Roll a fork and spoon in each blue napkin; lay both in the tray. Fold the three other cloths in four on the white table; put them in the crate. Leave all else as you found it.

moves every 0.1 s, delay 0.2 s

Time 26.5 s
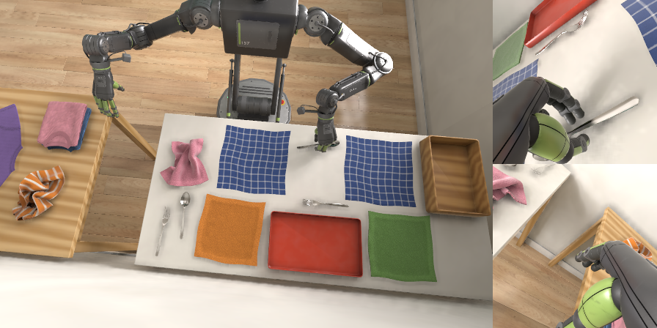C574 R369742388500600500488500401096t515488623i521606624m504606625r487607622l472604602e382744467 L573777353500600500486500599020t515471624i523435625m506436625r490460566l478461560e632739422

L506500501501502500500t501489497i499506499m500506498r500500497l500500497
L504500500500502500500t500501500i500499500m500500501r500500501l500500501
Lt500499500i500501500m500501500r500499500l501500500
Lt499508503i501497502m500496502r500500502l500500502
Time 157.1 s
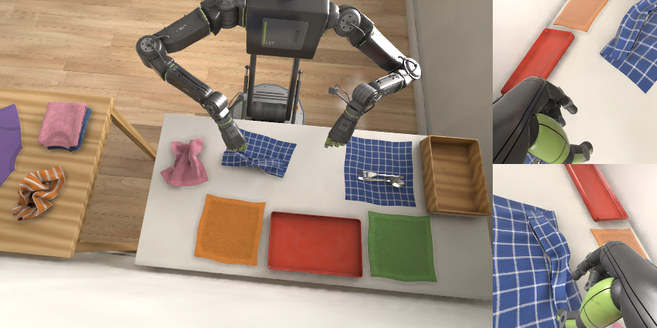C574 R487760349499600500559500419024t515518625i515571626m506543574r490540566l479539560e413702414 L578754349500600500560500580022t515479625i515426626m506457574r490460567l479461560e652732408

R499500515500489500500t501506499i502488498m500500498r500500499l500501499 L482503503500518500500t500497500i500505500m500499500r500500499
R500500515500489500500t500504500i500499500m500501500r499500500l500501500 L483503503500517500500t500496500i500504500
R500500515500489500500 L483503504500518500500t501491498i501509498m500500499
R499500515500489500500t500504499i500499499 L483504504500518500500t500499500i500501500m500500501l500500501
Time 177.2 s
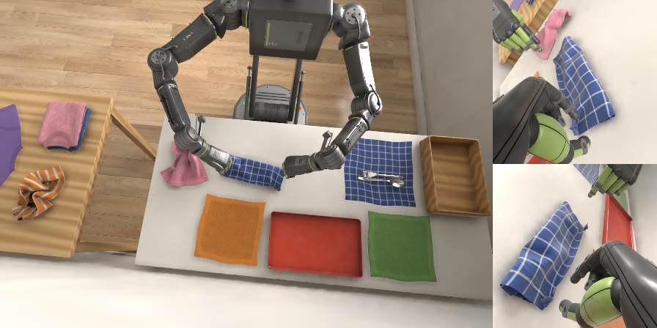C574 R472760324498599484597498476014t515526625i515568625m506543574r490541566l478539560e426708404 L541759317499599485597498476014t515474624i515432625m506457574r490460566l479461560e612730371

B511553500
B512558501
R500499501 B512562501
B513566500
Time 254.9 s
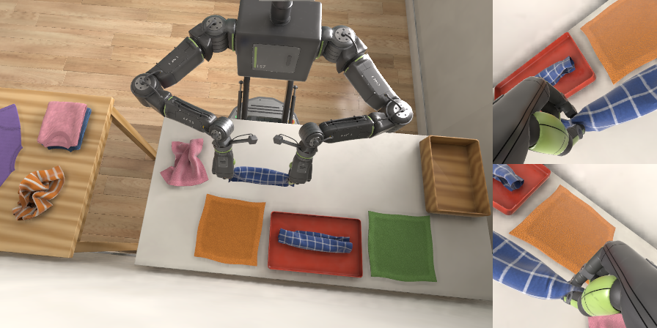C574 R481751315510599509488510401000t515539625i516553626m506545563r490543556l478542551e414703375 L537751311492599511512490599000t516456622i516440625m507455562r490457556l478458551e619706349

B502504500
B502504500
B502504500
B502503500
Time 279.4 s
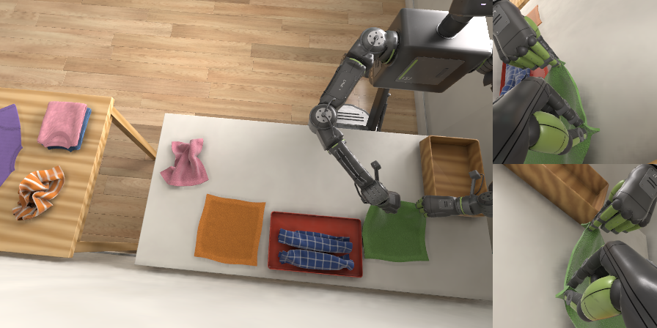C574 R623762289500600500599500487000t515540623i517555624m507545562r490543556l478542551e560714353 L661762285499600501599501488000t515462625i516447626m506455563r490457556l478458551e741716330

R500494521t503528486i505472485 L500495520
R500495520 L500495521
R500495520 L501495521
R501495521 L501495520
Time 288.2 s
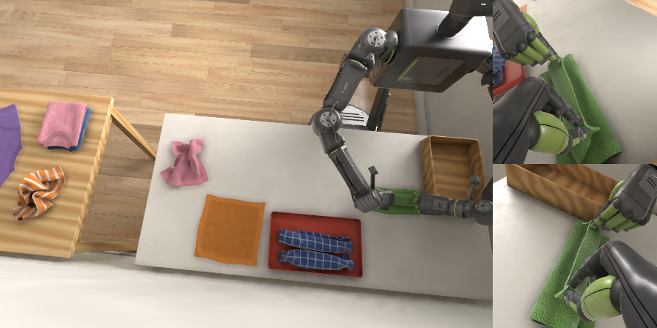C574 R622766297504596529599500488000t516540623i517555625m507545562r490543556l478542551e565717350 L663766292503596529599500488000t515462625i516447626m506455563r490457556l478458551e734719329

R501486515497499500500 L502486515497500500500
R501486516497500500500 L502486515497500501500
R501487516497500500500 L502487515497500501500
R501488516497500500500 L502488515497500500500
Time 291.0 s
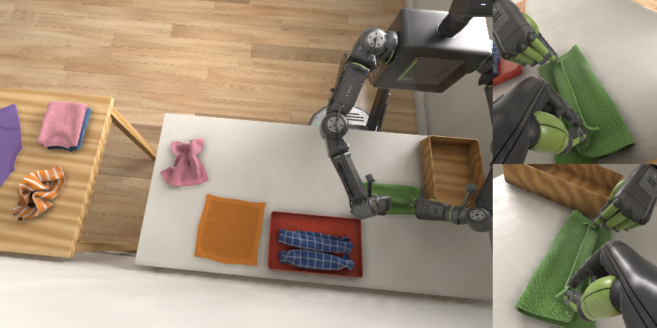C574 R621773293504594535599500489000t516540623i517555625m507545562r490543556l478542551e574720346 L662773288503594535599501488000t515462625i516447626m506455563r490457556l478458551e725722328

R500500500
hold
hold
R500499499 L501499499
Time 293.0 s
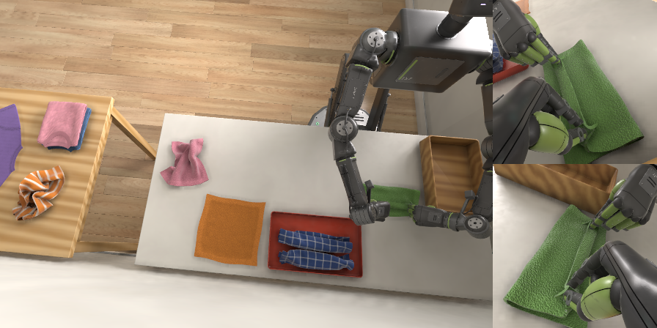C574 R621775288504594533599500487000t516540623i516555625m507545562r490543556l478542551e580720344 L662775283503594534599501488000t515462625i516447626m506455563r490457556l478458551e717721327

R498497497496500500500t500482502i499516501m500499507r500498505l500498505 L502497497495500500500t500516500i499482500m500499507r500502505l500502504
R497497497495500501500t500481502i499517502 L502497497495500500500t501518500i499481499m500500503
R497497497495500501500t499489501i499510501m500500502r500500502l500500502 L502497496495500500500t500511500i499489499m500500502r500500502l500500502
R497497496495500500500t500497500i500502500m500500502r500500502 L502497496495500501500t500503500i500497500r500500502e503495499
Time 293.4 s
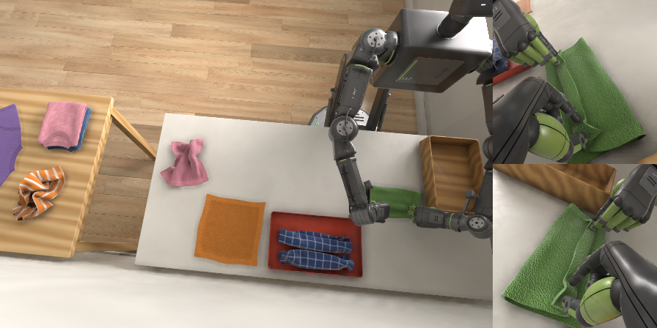C574 R620775286504596529599500488012t515528624i516566625m507544570r490541561l478539557e580720344 L662775281503596529599500488012t515472624i516434626m506455571r490459561l478461556e718721327

R497496497495500500500m499500503r500500502l501500502 L502496497495500501500i500501500m500500502r500500502
R498495497495500500500t500501500i500499500r500500502 L502495497495500500500r500500502l501500502
R498495498495500501500m500500502r500500502 L502495498495500500500m500500501r500500502
R498494499494500501500 L502494498495500501500m500501501
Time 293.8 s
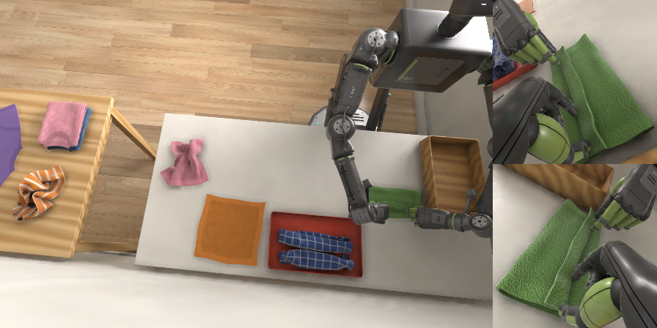C574 R618773283503598521599499488021t515522625i515572625m506544573r490541564l478539559e577719345 L663774278502598521599500488021t515478624i515428625m506456573r490459564l478461558e722719327

R498492500493500501500 L503492499493500501500r500501501
R498488502492500500500e483494505 L502488502492500501500m500500501
R499484504491500500500 L502485504491500501500
R499481506491500501500 L502482506491500501500
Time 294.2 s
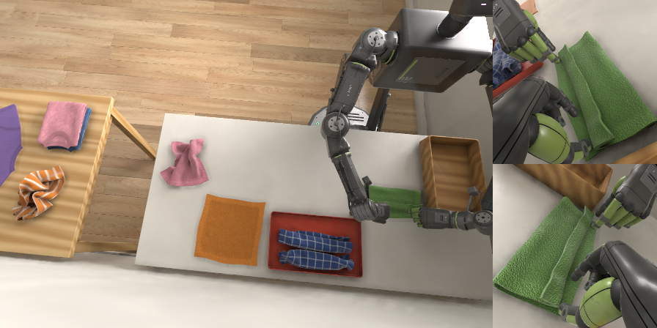C574 R618771282501599513599500489020t515522625i515572626m506544574r490541565l479539559e573718346 L663771277501599513599500488020t515478624i515428625m506457574r490460566l479461559e726718327

R500481507492500501500 L502481507491500501500
R500488506495500500500 L501487505
R500495503
L500499500500500500500
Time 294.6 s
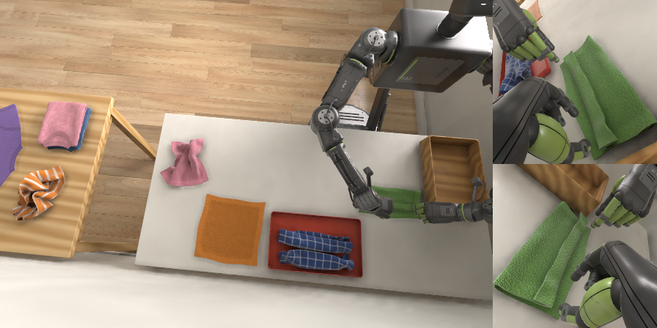C574 R617764284500600501599500488020t515522625i515572626m507544574r490541565l479539559e564715351 L664764278500600500599500488020t515478624i515428625m506456574r490460566l479461559e736716329

R501499500500500500500
R501499501
hold
Rt500499500i500501500 Lt500502500i500498500
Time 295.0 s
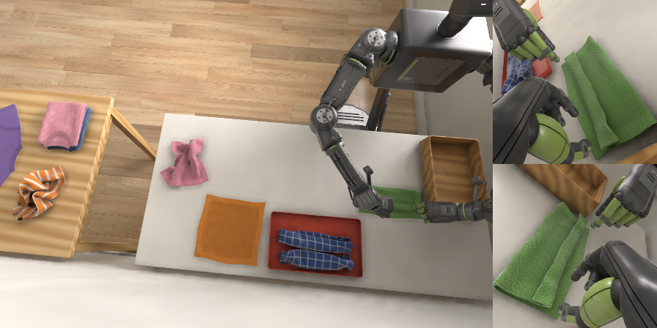C574 R617764284500600500599500488020t515522625i515572626m507544574r490541565l479539559e563714352 L664764278500600500599500488020t515478624i515428625m506456574r490460566l479461559e737716329

R501499502499500500500t500492500i500508500 L500500503499500500500t500508500i500492500
R502500504498500500500 L499500505498500501500
R504501506496500500500 L498501507496500501500
R506501508494500501500 L497501509494500501500
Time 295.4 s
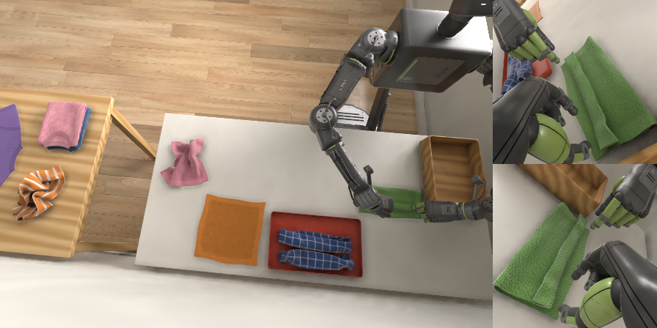C574 R618764284500600499599500488027t515518625i515576626m506544574r490541565l479539559e562715352 L664764279500600499599500488027t515482624i515424625m506456575r490460566l479461559e737716329

R506502509494501501500 L496502510493500500500
R507502510494501501500 L496502510493500500500
R506502509494500501500 L496502510493500501500
R507502509493500500500 L496502511493500501500e510499504
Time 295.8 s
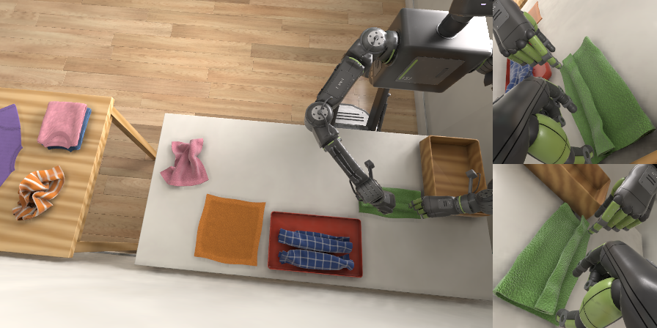C574 R620765287499600491599500488032t515514625i515579626m506544574r490541565l479539559e559715355 L662765282499600490599500488032t515486624i515421625m506456575r490460566l479461559e742717331

R507502509493500500500 L496502511493500501500
R507502509494500501500e493499506 L496502510493500501500
R506503509493500501500e494497504 L498504510493500501500
R505503509492500500500 L499505510493501501500
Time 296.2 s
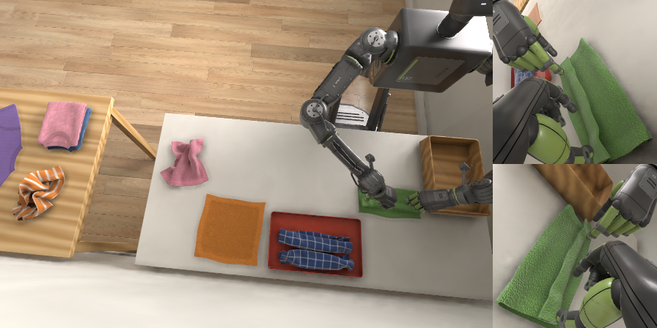C574 R623766290498598481599500488032t515514625i515579626m506544574r490541565l479539559e555716358 L661766285497598480599500488032t515486624i515421625m506456575r490460566l479461559e747717332

R503505509492500501500 L499505510492501501500
R502506509492500501500 L500505509491500501500
R501507509491500501500 L501507509491500501500
R501507509491500501500 L501508509491500501500
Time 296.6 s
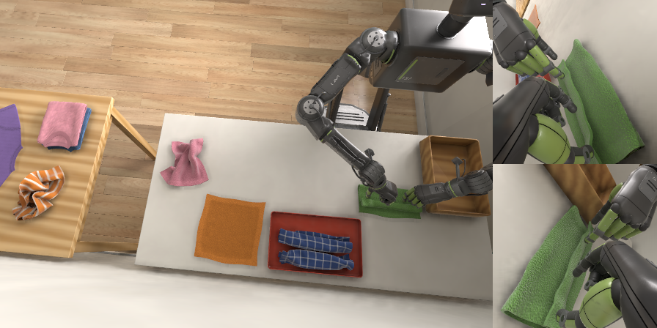C574 R625769293496595469599500488032t515514625i515579626m506544574r490541565l479539559e551716362 L660769289495594467599501488032t515486624i515421625m506456575r490460566l479461559e752719335

R501508508492500500500 L500507507492500501500
R501508506492500500500 L500508505493500501500
R500508504494500501500 L500509503495500501500
R501509502496500501500 L500509501497500500500e501501501
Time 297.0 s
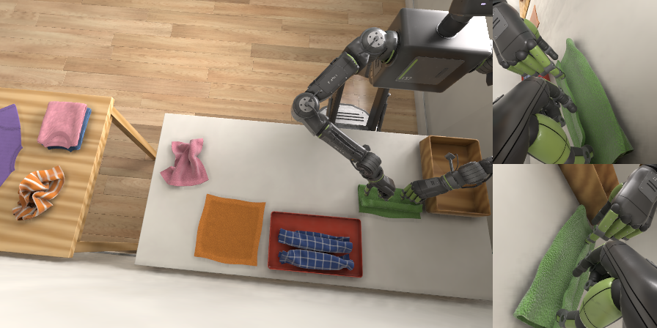C574 R625772295495590457599500488032t515514625i515579626m506544574r490541565l479539559e548718366 L660773291494590456599501488032t515486624i515421625m506456575r490460566l479461559e755721338

R501508498498500500500 L500506497498500500500e498500499
R500505495 L500503494
R499503493 L500502492
R499500491 L499500491501500500500
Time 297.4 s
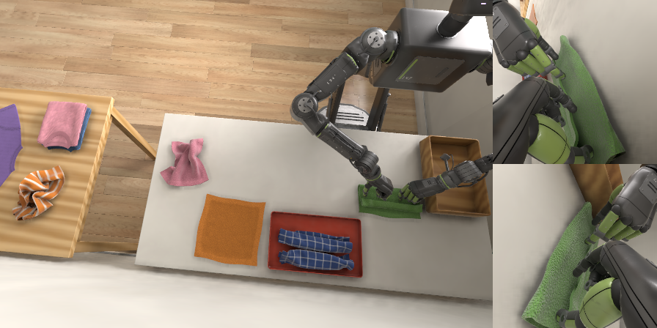C574 R625776295494589454599500488032t515514625i515579626m506544574r490541565l479539559e548719366 L660776290494588453599501488032t515486624i515421625m506456575r490460566l479461559e755722338

R499498491501500500500 L499498491502500500500
R499498490502500500500 L499497491502500500500
R500497491504500500500 L499497491504500499500
R499495491507500499500 L500495491508500499500
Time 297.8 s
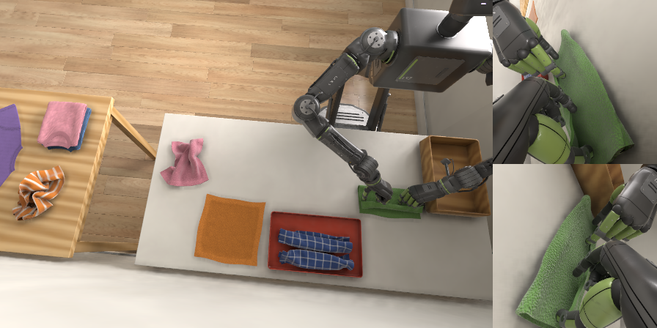C574 R624776291495589455599500488032t515514625i515579626m506544574r490541565l479539559e549720365 L660776286494589455599501488032t515486624i515421625m506456575r490460566l479461559e753722337

R499493491509500499500 L500494491510500499500
R499493491510500499500 L499494491511500499500
R500494491511500499500 L499493491511500499500
R499494491511500499500 L499493491511500499500
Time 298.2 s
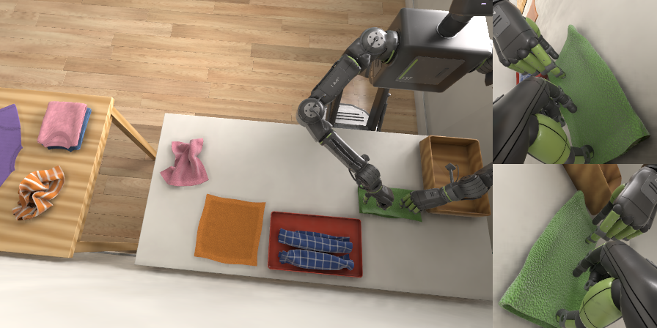C574 R624774286496594467599500488032t515514625i515579626m506544574r490541565l479539559e554719359 L659775282495595468599501488032t515486624i515421625m506456575r490460566l479461559e747720334

R499494490510500499500 L500495491510500499500
R499495490509500499500 L500497491508500499500
R500497490508500499500 L499497490507500499500
R500498491506500500500 L499497491506500499500
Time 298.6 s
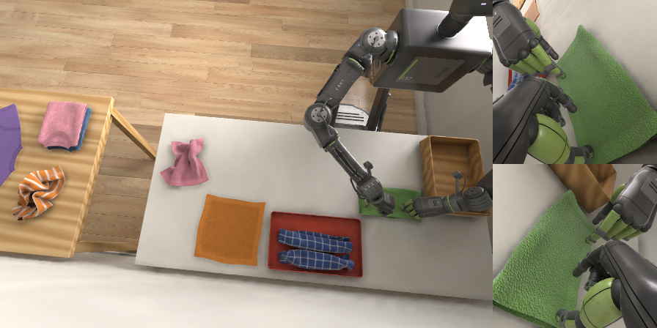C574 R623773283498598480599500488032t515514625i515579626m506544574r490541565l479539559e559719355 L659773279497598481599501488032t515486624i515421625m506456575r490460566l479461559e742720331

R499496492504500500500 L499496492504500499500
R499494493502500500500 L499494494502499500500
R500492495501500500500 L500492495
R500490497e505493495 L500490496500500500500
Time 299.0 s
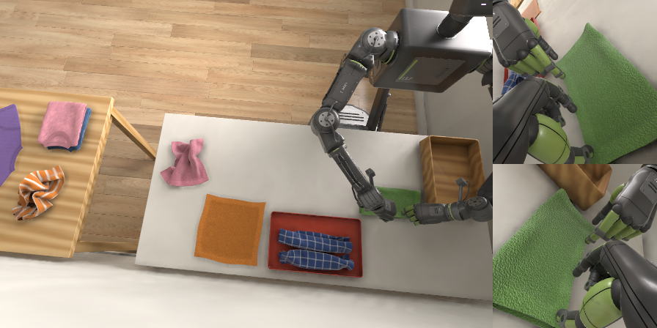C574 R623772279499599489599500488032t515514625i515579626m506544574r490541565l479539559e565718351 L658772275498599489599501487032t515486624i515421625m506456575r490460566l479461559e735719329

R500491498 L500491498
R500493498 L500493499
R500495499 L500495499
hold
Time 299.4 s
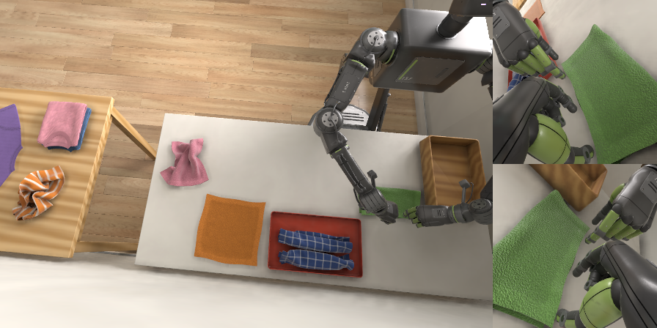C574 R623769277499599489599500488032t515514625i515579626m506544574r490541565l479539559e567716349 L658768273498599490599501488032t515486624i515421625m506456575r490460566l479461559e733718328

hold
Rt500502500i500499500 L501499502t500498500i500501500
Ri500498500 L501499506499500500500t500495500i500503500m500500499
L501498511498500500500t500491499i500507500m500500498r500499498l500500499
L501497518497500501500t500497500i500502500m500500499r500499500l500501500e518497505
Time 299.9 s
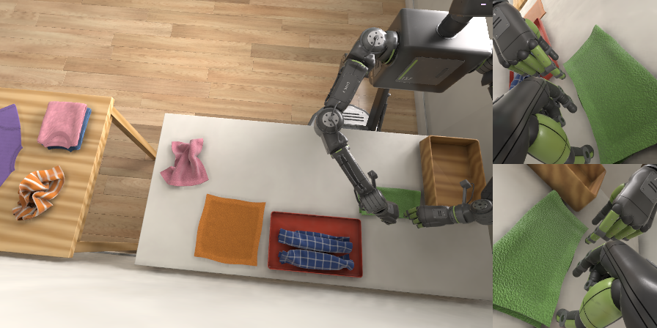C574 R623768277499599489599500488031t515515625i515579626m506544574r490541565l479539559e567715349 L658768273498599489599501488031t515485624i515421625m506456575r490460566l479461559e734717328

L501496522496500501500t500503500i500499500m500500501r500500501
R502499502502500500500 L501496524495500501500l500500501
R503499502504500500500 L500496525495500501500
R505498502505500499500 L500497525496500501500
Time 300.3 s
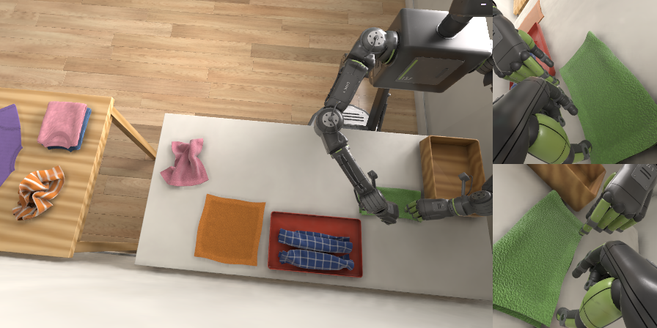C574 R623768277499599489599500488029t515516625i515578626m506544574r490541565l479539559e567715349 L659767279497599485599501488025t515481624i515424625m506456574r490459565l479461559e740716330

R508497502506500499500 L499497524496500500500
R513498503506500499500 L495498522497500500500
R517499502 L489498519497500501500
R520500502501500500500 L484500516
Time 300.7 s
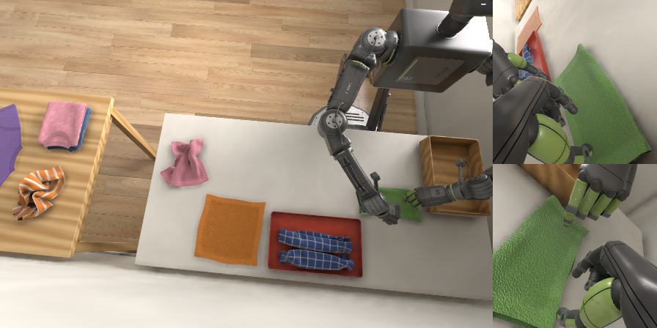C574 R625768277500600497599499488029t515516625i515578626m506544574r490541565l479539559e571715347 L659766289496598478599501488029t515484624i515423625m506456575r490460566l479461560e748716333

R522500502 L480501513e489498494
R522500502 L479501511
R521501501 L479502510
R518505501 L482506509
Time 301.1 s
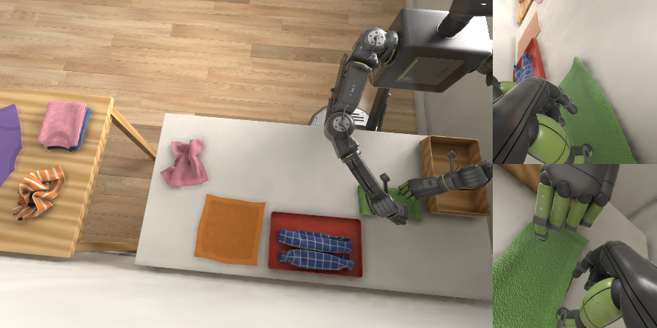C574 R633768278501600500599499488029t515516625i515578626m506544574r490541565l479539559e576716345 L653767296496597476599501488029t515484624i515423625m506456575r490460566l479461560e747716332

R514510502 L487511507
R508512502e509503497 L493512504
R503510501 L497510502
R499505501 L499505501
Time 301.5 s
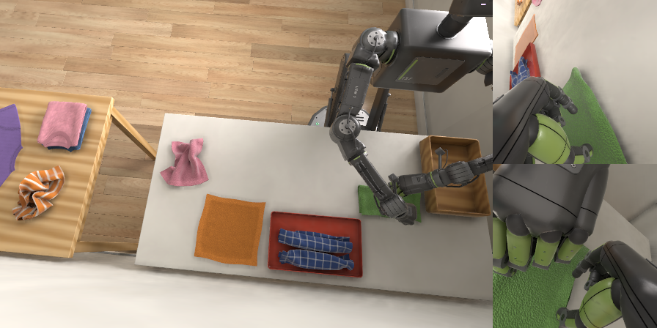C574 R641771278500600500599499488029t515516625i515578626m506544574r490541565l479539559e581717343 L645770299496597476599501488029t515484624i515423625m506456575r490460566l479461560e742717330

hold
R500499501
hold
L501499501
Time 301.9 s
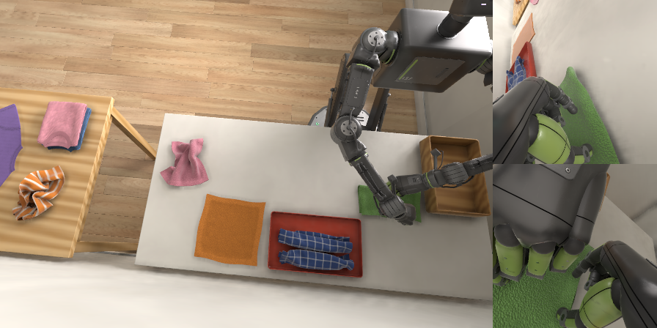C574 R642774278501600500599499488029t515516625i515578626m506544574r490541565l479539559e582718343 L644773299496597476599501488029t515484624i515423625m506456575r490460566l479461560e741718331

hold
R500501501 L500502501
R499506501 L499508501
R499508502 L499511500
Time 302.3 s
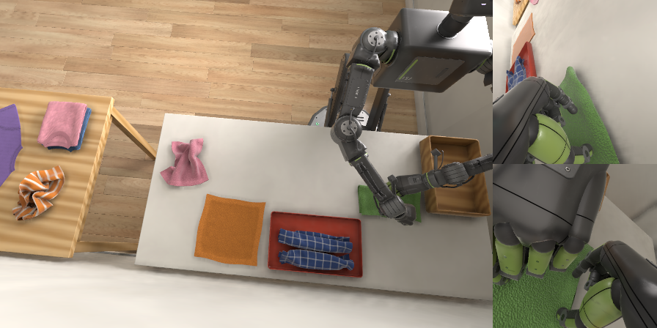C574 R642774278501600500599499488029t515516625i515578626m506544574r490541565l479539559e582718343 L645773299496597476599502488029t515484624i515423625m506456575r490460566l479461560e741719331

R500506502 L500507500
R500503501 L500503500
R500502501 L500503500
R500503501 L500503500
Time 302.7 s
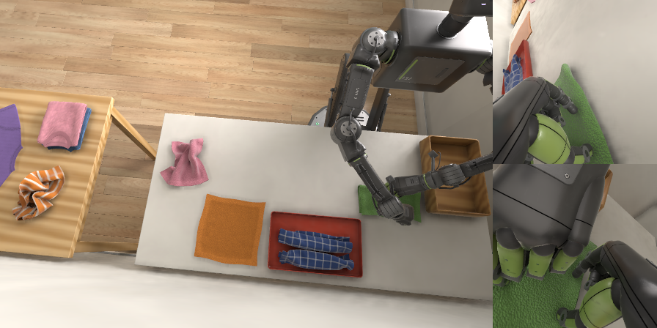C574 R642777278501600500599499488029t515516625i515578626m506544574r490541565l479539559e583720343 L645776299496597476599501488029t515484624i515423625m506456575r490460566l479461560e741720331

L500503500
L500504500
R500503501
hold
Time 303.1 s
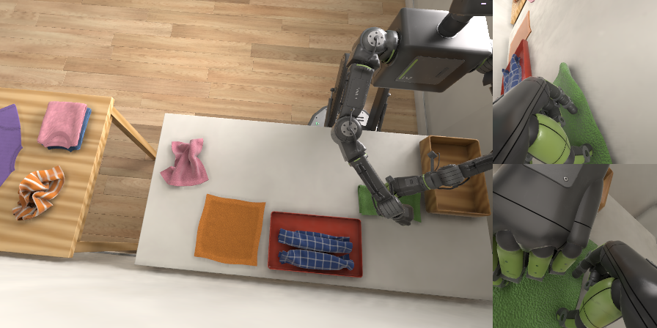C574 R642777278501600500599499488030t515516625i515577626m506544574r490541565l479539559e583720343 L644778299495597476599502488029t515484624i515423625m506456575r490460566l479461560e740721331

L500503499
R499503501 Li499499501
L501503500t500499501
Rt499502499
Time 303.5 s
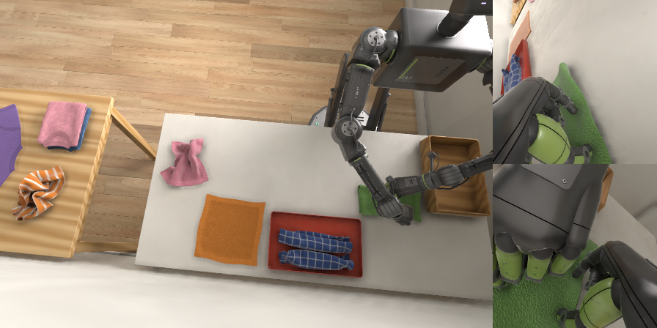C574 R642777278501600500599499488030t515515625i515577626m506544574r490541565l479539559e583720343 L644778299495597476599502488029t515484624i515423625m506456575r490460566l479461560e740721331

hold
Ri499501500 Lt500499500i500498500
Rt500505500i500495500 L501503500501500499500t500494500i500506500
R500503501501499501500
Ri500495500 Lt500494500i500507500
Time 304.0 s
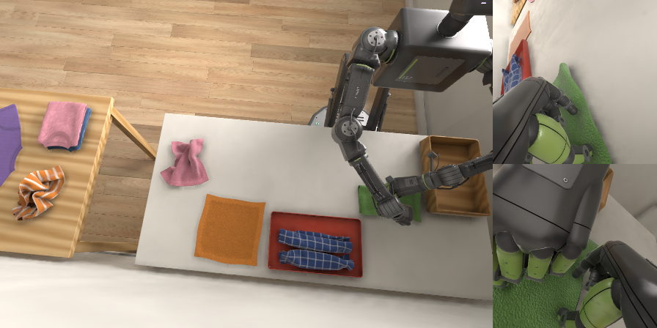C574 R642778278501600500599499488029t515516624i515577625m506544574r490541565l479539559e583720343 L644778299495597476599502488029t515484625i515423626m506456575r490460566l479461560e740721331

Rt500504501i500494500 Lt501494499i501508499
Ri500494500 Lt501494499i501508499
R498504502t500504500i500494500 Lt501494500i501508500
Rt500506500i500493500
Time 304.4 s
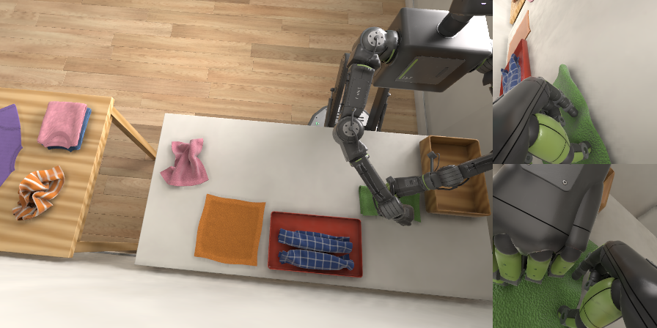C574 R642777277500600500599500489025t515519624i515574626m506544574r490541565l479539559e584720343 L644778299496597476599501488022t514479625i514428626m507456574r490460566l479461560e740721331

Ri500493500 L501504500t501495500i501506500
R499503501t500506500i501492500 L501504500t501494499i501509499
Rt500507499i501492499 Lt501493499i501509499
R499504501t500507499i501491499 Li501509499
